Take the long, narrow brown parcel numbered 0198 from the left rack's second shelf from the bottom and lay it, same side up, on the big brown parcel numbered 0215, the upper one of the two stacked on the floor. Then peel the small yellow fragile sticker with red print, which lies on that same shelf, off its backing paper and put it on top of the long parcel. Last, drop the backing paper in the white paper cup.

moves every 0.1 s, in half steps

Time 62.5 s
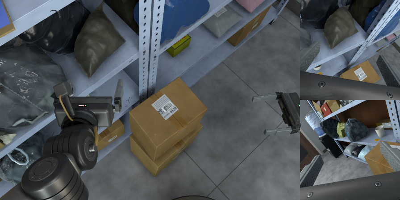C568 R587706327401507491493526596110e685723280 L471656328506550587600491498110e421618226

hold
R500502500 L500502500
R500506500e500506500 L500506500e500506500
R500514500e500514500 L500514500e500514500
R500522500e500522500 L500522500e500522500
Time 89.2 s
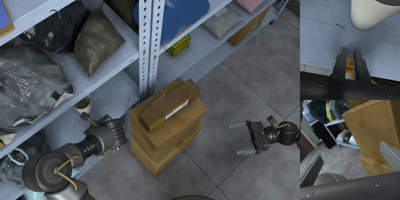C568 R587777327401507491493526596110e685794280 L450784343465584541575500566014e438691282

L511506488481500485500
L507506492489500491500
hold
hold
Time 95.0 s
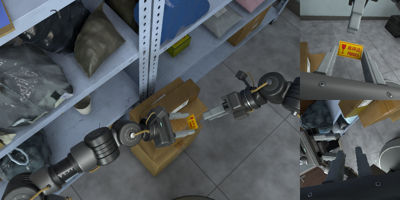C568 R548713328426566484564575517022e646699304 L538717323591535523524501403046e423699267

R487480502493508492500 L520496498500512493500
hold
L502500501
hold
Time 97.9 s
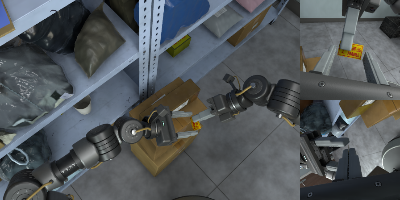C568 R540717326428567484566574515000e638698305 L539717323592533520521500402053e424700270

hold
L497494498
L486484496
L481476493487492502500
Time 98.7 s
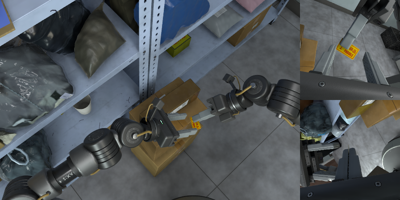C568 R540717326428567484566574514000e638698305 L536712322585545527545465418053e425694264

L506500490425450505500
L504500489425450505500e540450495
L504500489425452505500e541454501
L504500489425452505500e543458506
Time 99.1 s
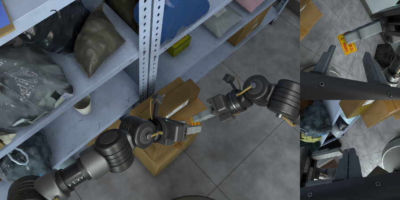C568 R540717326428567484566574514000e638698305 L537712319574562525567435464053e432684262

L505498487423450506500
L511504488433456505500
L522518494450468503500
L526526499468480503500
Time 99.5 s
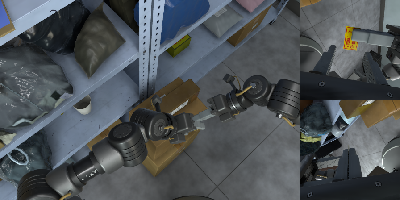C568 R540717326428567484566574514000e638698305 L540714318566573516572432512053e440677265

L522524501
L513514501
L506506501
hold
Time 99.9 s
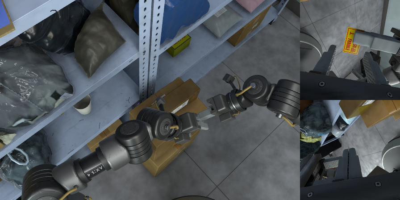C568 R540717326428567484566574514000e638698305 L542717318565574515573433516053e443676268

hold
L500500500
L500500500500500500495
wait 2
L500500500500500500495
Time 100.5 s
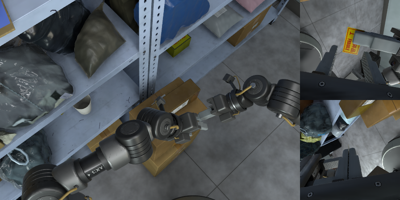C568 R540717326428567484566574514000e638698305 L542717318565574515573433516048e443676268

hold
L500500500500500500495
hold
L500500500500500500495
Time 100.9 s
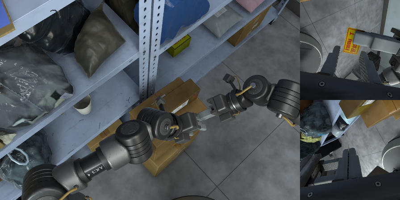C568 R540717326428567484566574514000e638698305 L542717318565574515573433516038e443676268

hold
L500500500500500500495
hold
L500498500500500500495
hold
L500498500500500500495
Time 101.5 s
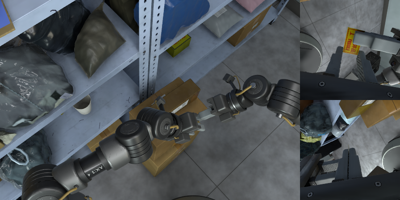C568 R540717326428567484566574514000e638698305 L542717318565574514573433516028e443676268

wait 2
L498496499
L494494499
L490490501
L489490503
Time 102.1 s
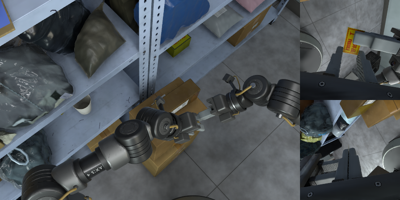C568 R539716326427567484565574514000e638698305 L542716318565574514573433515028e443676267

L489488507
L490490510
L490492513
L492494514
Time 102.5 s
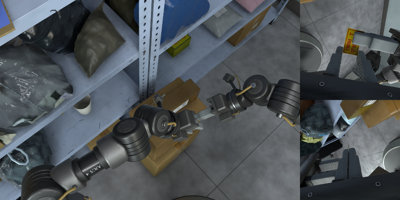C568 R539716326427567485565575514000e638698305 L541715319566574513573433515028e443676267

hold
hold
R500500496500500500500
L498500503
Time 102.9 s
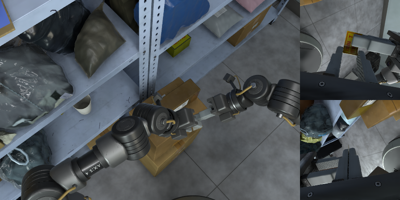C568 R540717326427567485565574514000e638698305 L540715320566574514573433515028e443676267

hold
L500500504500498500504
R500500496500498500526
hold
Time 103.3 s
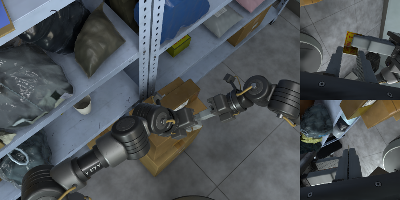C568 R540717326427567485565574514000e638698305 L540715320566574514573433516027e443676267

L499500502
hold
hold
hold
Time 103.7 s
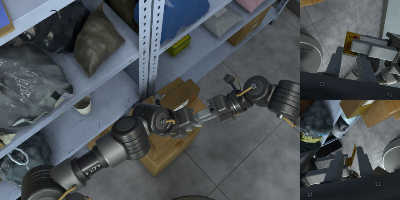C568 R540717326427567484565574514026e638698305 L540715320566574515572433516027e443676267

hold
R500500500
R506496501
R516486505
R528474504
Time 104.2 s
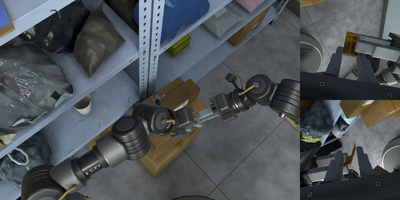C568 R542715326427567484565574514026e639698304 L540715320565574515572433516027e443676267

R534468501
R532474493 L500500500494492499500
R522486478 L502500501481478496500
R508496474 L502500501466462492500
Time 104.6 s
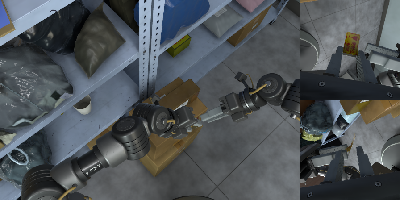C568 R547711324427567485565574514026e643695302 L540715321565574515569434529027e443676268

R502498485 L502498501453448489500
L501498503447440488500e496510514
L501498503442436488500
L501498503442434488500
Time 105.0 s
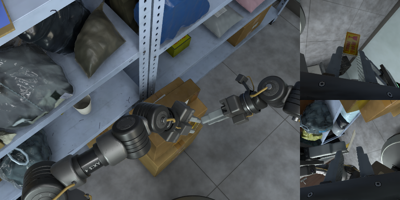C568 R547711323427567484565574514026e644695302 L540715321566574514542448575027e442678270

L502498501442434488500
L502498501442434488500
L501500503441434487500
L501498503447440488500
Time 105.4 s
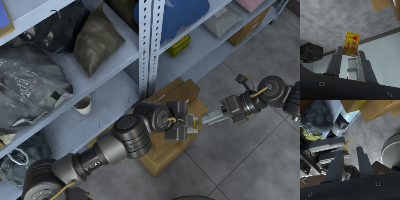C568 R547711323427567484565574514026e644695302 L540714321566574515498482598027e442679271

L500498500458450489500
R497504498 L500500500472468493500
R490510497 L500500500486484496500
R484516495
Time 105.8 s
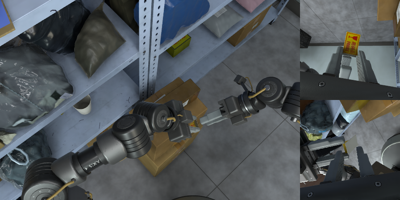C568 R546712322427567484565574514026e644696303 L540714322566574515478500598027e442680272

R481518496
R481520496
R481518496
R486514496
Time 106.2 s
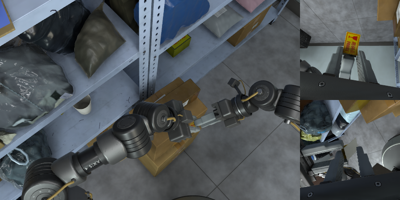C568 R542715322427567484565574514026e642699305 L540714322566574515478499598027e442680272

hold
hold
hold
R500500500500500500474
hold
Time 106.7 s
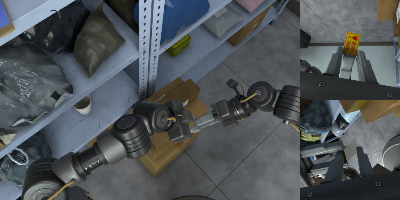C568 R541716321427567484565575514024e642699305 L540714322566574515478499598027e442680272

hold
hold
hold
hold
hold
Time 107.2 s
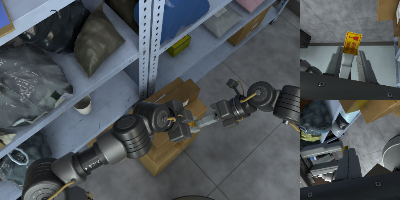C568 R541716322427567484565574514000e642699305 L540714322566574515478499598027e442680272

hold
L498496499
L494492499
L490490497
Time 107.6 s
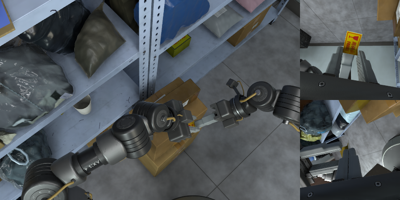C568 R541716322427567484565574514000e642699305 L540713321566574515478499598027e442680272

L488490497
L480488495e488508493
L472484493
L464482491
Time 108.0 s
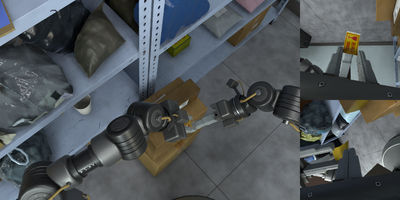C568 R541716322427567484565575514000e642699305 L536711321566574515478499598027e439681270

L462480490
L467484493
L475488495
L486494496
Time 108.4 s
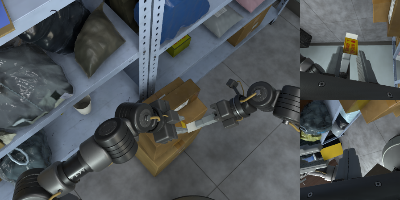C568 R541716321427567484565574514000e642699305 L529708319566574515478499598027e436681266

hold
hold
hold
R511490502 L499504506510510503500
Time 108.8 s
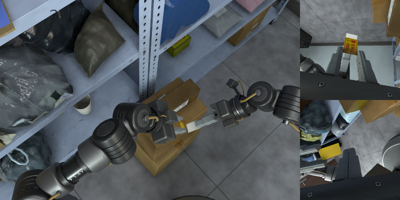C568 R541716322427567484565574514000e642699305 L529708319566574515479499598027e436682265

R523478504502498501500 L496510514521522508500
R533464510513490505500 L493518524540540514500
R535458516525480510500 L492524530557554521500
R522464517538470515500 L489530535567566527500
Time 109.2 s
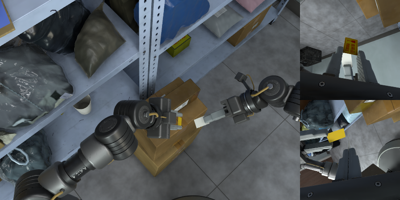C568 R547709324426565485560575528000e645696302 L527712324562576519510469594027e437680265

R508476518545462519500 L489532540571574529500
R499486518548460521500 L488534541570578531500e518488506
R494488518550460522500 L488532541569578533500e519488507
R494486515550460522500 L488532541567580536500e522484506
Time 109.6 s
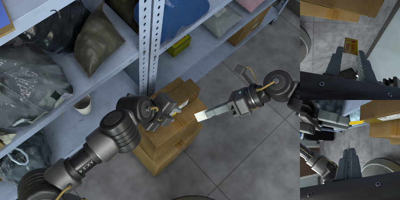C568 R547706327421559485536566566000e648695301 L525718332557579524562440551027e441677265

R495486516549458524500 L488532541566580538500
R496486514549458524500 L488534541563582539500
R496488514550460522500 L486534540562584540500e525486510
R495486513550460522500 L486536540558584543500e518498524
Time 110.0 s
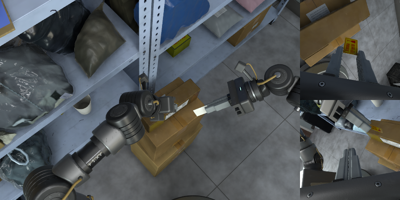C568 R546703330417553481505541591000e649695301 L522725340549582529587454482027e446674267

R495486513550460522500 L487538539554584543500e514508536
R496488514548460521500 L490538538548582541500e512514539
R497488512545462522500 L489536535543574538500e515510534
R497490510537470517500 L490528525530556531500e513508526
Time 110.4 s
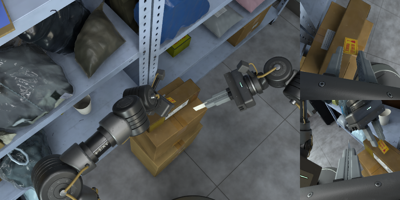C568 R546701333416548474475509597000e647695301 L520733348542585531570491430027e449675274

R499494506525480512500 L494520515520538521500e507508520
R499496502513490505500 L498508508510520510500e502506513
hold
hold
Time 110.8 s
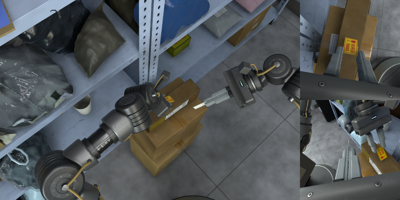C568 R545700333416547473469500595000e646694301 L519734349540586531561500421027e450677277

L501500498
hold
L500506500
L500514500
L498524499
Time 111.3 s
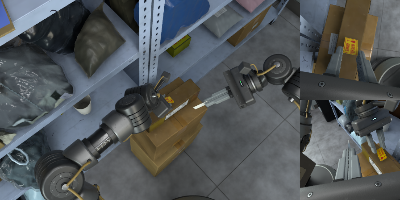C568 R545700333416547473469500595000e646694301 L519736349540586531561500421027e450677277

L498530496
R500500500 L496532495
L495528497
L495520497
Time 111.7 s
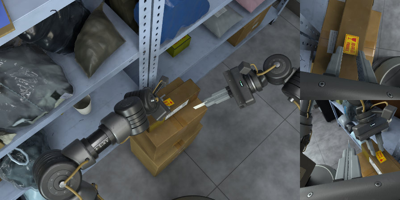C568 R545700333416547473469500595000e646694301 L518742348540586531562500421027e448679278

L496516495
L498512496
hold
hold
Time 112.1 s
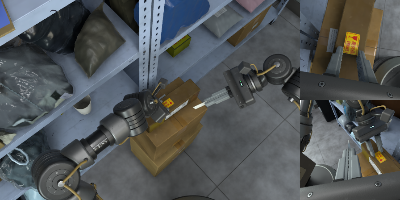C568 R545700333416547473469500595000e646694301 L518744348540586531562500421027e447680278

hold
L500498500500500500511
hold
hold
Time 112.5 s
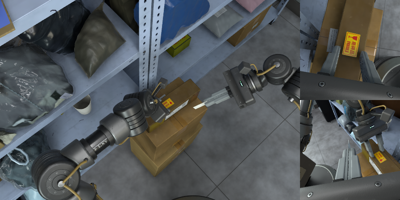C568 R545700333416547473469500595000e646694301 L518744348540586531562500421038e447680278

L500500500
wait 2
L500498500
L501486498
L505476499
L523478497
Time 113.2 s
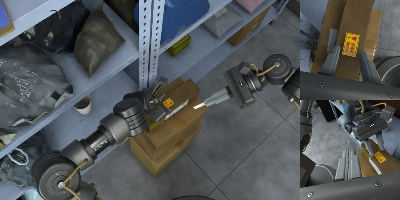C568 R545700333416547473469500595000e646694301 L518742348540586531562500421038e447679278

L540492495e524492514
L544508495e520504525
L537518496e512516532
L520522498e504516525
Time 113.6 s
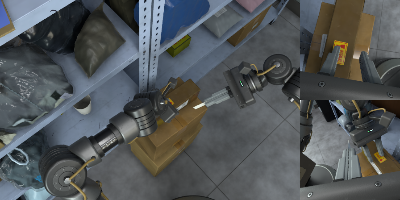C568 R546700333416547473469500595000e646694301 L526742347540586531562500421038e451679282

L507520500e499512513
L500512500
hold
hold
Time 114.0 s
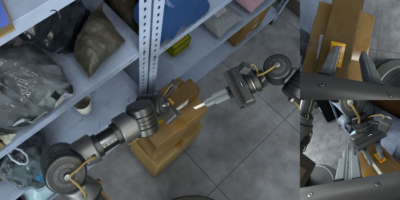C568 R545700333416547473469500595000e646694301 L527744347540586532562500421038e450681283

L495496497
L491482492
L486456480500504496500
L483432469506510490500
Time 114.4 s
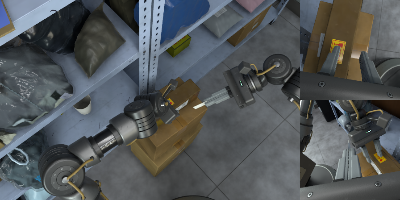C568 R545700333416547473469500595000e646694301 L525741345541586531561500421038e449680280

L487416458512518479500
L496410451514526471500
L501408445517530466500e422546455
L504408445518530464500e427554462
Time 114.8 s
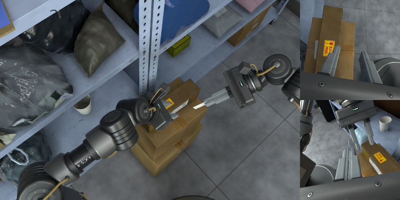C568 R545700333416547473469500595000e646694301 L524723336560574531548498412038e436684270

R492506498 L508414449518528464500e438554471
R482510494 L516430456516526468500
R469518489 L523464476509518480500
R461522487 L525494493
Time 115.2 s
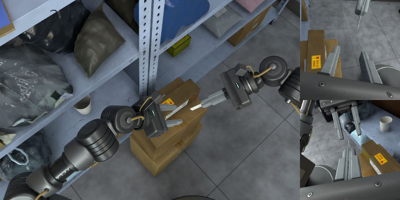C568 R542702332416547473469500595000e645695302 L526709328578556526532500405038e427693266

R457524487 L517506503501502498500
R460522486
R468518488
R479512492
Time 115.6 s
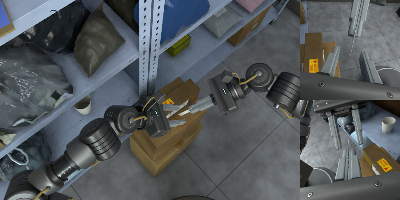C568 R534706330416547473469500595000e641698304 L528710328579555526531500405038e427693267

R490506497
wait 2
R500500500
hold
L500500500500500500496
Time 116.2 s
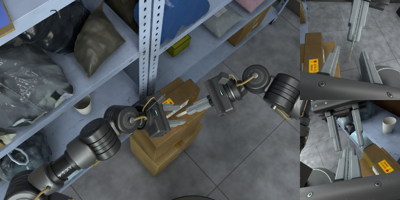C568 R533707329416547473469500595000e640698304 L528710328579556526531500405038e427693267

hold
hold
L500500500500500500496
hold
